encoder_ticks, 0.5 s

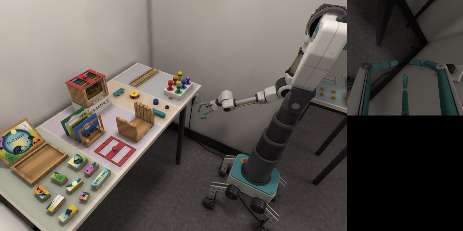R joints 0 3 -16 60 -18 -30 95, 513 -221 506, 53 -5 -85, 34 -90 27, 46, tips 0 -30 199, 26 15 199, -25 15 199. Torso joints 439. Base. Camera 136 959 1595, 35 -65 -68, -86 -50 4
2049,2088,1864,2732,1849,1706,3134,46,0,-30,199,26,15,199,-25,15,199,439,0,0,2048

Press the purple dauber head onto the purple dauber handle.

2055,2086,1866,2724,1840,1717,3140,46,0,-29,199,26,16,199,-26,15,199,388,0,0,2048
